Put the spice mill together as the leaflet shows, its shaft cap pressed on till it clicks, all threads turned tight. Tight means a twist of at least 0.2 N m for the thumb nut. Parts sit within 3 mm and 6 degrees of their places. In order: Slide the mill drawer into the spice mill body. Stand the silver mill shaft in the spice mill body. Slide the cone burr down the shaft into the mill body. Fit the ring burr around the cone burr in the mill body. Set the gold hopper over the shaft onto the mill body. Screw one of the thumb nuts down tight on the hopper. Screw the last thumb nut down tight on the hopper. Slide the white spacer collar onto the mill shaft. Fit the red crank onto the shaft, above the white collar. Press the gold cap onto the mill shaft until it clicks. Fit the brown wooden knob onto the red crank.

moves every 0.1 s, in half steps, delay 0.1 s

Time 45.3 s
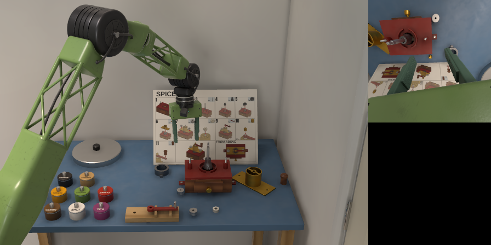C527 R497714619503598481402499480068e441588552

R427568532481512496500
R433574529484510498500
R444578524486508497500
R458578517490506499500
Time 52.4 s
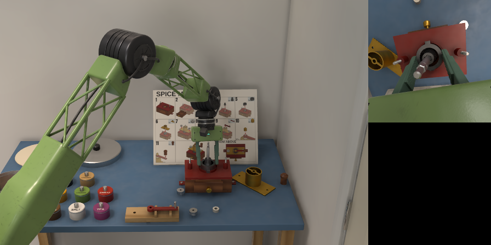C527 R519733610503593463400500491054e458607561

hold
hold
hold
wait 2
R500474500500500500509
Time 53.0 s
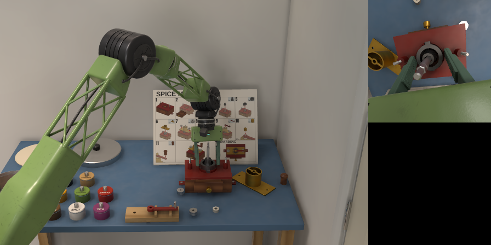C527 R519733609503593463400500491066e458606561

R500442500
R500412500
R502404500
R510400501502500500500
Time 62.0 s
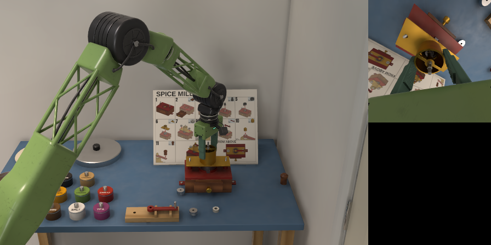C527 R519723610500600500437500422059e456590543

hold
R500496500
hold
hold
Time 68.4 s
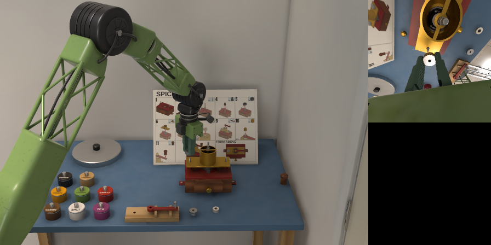C527 R502722609500600500556500417024e446584542

hold
hold
R500502500
R500504500
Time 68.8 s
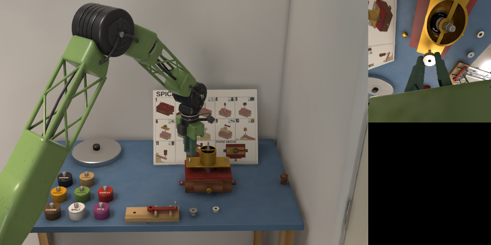C527 R503722610500600500557500418024e446584543

R500508500
R500510500
R500512500
R500510500
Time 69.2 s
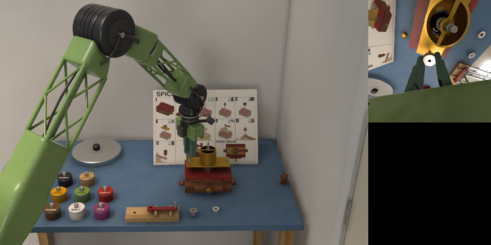C527 R503724610500600500557500418024e447585543

R500510500
R500510500
R500510500
R500510500
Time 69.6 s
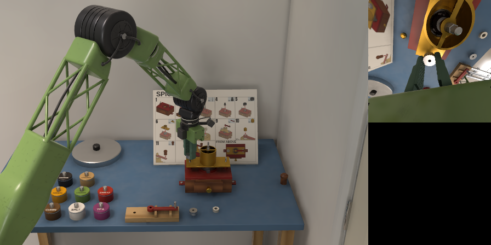C527 R503726610500600500557500418024e447586544

R500508500
R500510500
R500508500
R500506500
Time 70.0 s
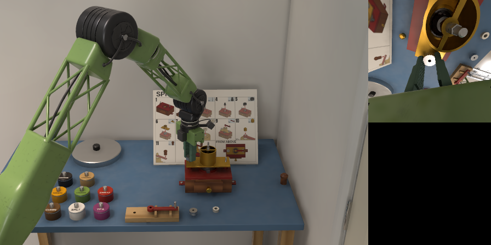C527 R503729610500600500557500418024e448587545

hold
hold
R500502500500532500500
R500502500500568500500
R500502500500584500500
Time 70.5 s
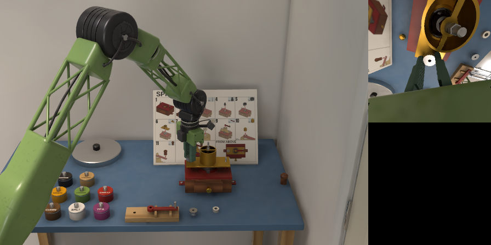C527 R503729610500600500544500410024e448587545

R500502500500584500500
R500502500500584500500
R500502500500584500500
R500502500500584500500
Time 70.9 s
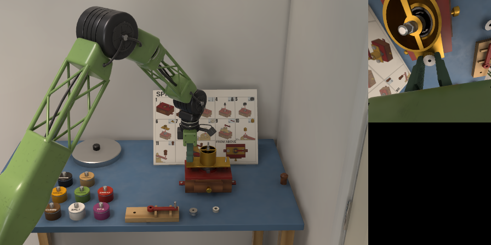C527 R503729610500600500492500400024e448587545

R500502500500586500500
R500502500500586500500
R500502500500584500500
R500504500500584500500
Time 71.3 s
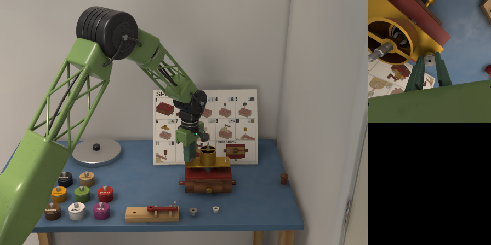C527 R503729610500600500435500424024e448587545

R500504500500584500500
R500504500500584500500
R500504500500586500500
R500504500500586500500
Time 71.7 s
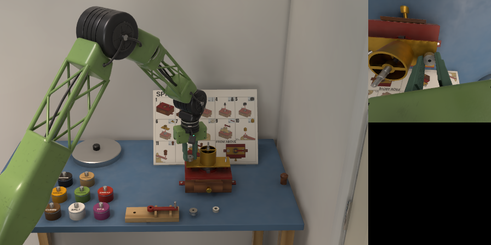C527 R503729610500600500403500475024e448587545

R500504500500584500500
R500504500500584500500
R500504500500584500500
R500504500500584500500
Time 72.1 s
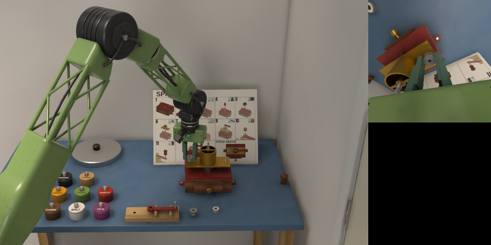C527 R503729610500600500409500543024e448587545

R500504500500586500500
R500504500500586500500
R500504500500584500500
R500504500500584500500
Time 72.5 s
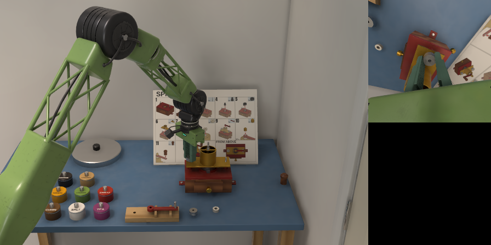C527 R503729610500600500444500583024e448587545

R500504500500584500500
R500504500500584500500
R500504500500586500500
R500504500500586500500
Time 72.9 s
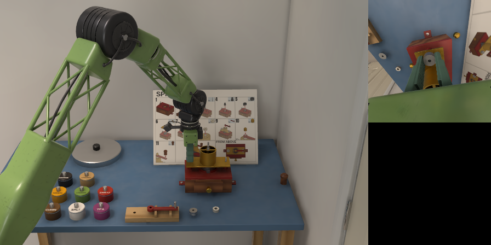C527 R503729610500600500502500600024e448587545

R500504500500584500500
R500504500500584500500
R500504500500584500500
R500504500500584500500
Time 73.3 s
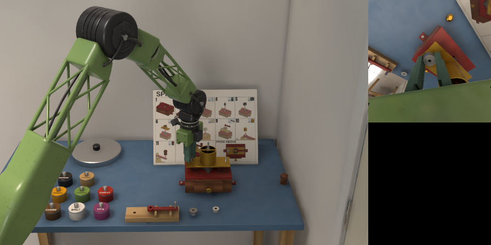C527 R503729610500600500560500580024e448587545

R500504500500586500500
R500504500500586500500
R500504500500584500500
R500504500500584500500
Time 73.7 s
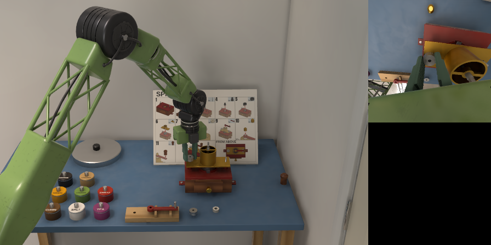C527 R503729610500600500597500523024e448587545

R500504500500584500500
R500504500500584500500
R500504500500576500500
R500504500500544500500
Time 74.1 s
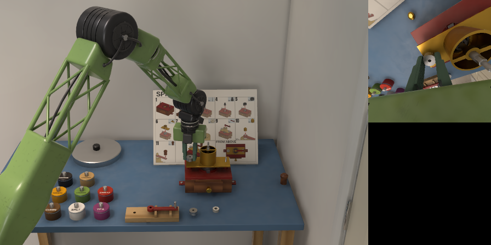C527 R503729610500600500593500464024e448587545

hold
R500504500500502500500
hold
R500500500
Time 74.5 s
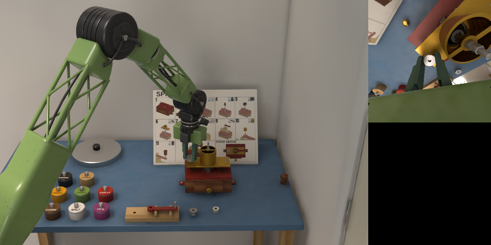C527 R503729610500600500588500453024e448587545

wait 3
R500500500500500500510
R500500500500500500508
hold
hold
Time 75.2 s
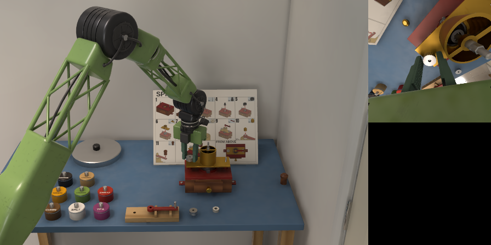C527 R503729610500600500588500453032e448587545

R500500500500494500500
R500502500500468500500
R500502500500438500500
R500502500500420500500
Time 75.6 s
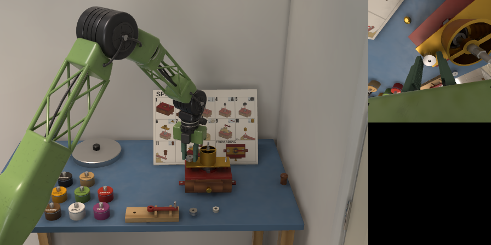C527 R503729610500600500594500467032e448587545

R500502500500418500500
R500502500500418500500
R500500500500418500500
R500500500500418500500
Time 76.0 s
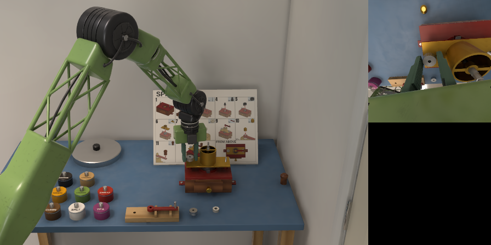C527 R503729610500600500596500527032e448587545

R500500500500418500500
R500500500500418500500
R500500500500418500500
R500500500500418500500
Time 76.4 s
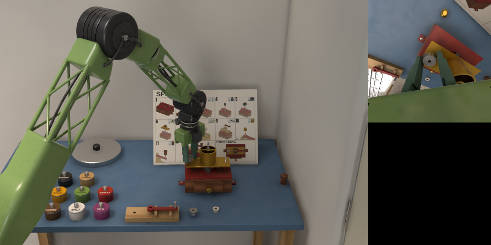C527 R503729610500600500564500577032e448587545

R500500500498418500500
R500500500498420500500
R500500500500420500500
R500500500500418500500
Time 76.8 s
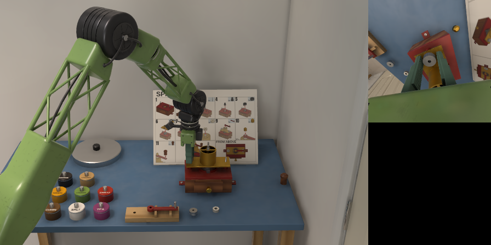C527 R503729610500600500510500600032e448587545

R500500500500418500500
R500502500500418500500
R500500500500418500500
R500498500500418500500
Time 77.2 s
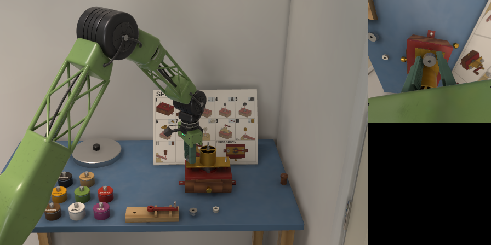C527 R503729610500600500451500587032e448587545

R500500500500418500500
R500500500500418500500
R500500500500418500500
R500500500500418500500
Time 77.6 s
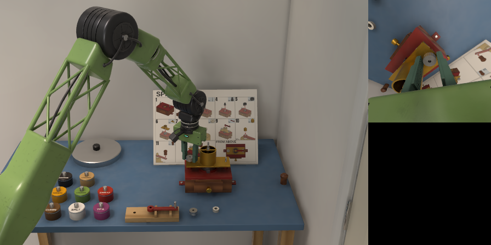C527 R503729610500600500410500544032e448587545

R500500500498418500500
R500500500498418500500
R500500500500418500500
R500500500500420500500
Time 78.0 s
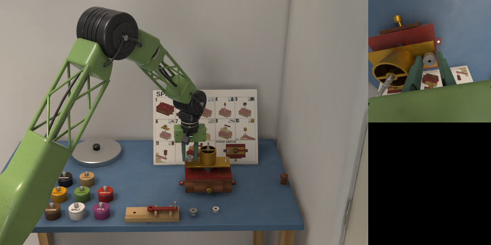C527 R503729610500600500403500478032e448587545

R500500500500420500500
R500500500500418500500
R500500500500418500500
R500500500500418500500
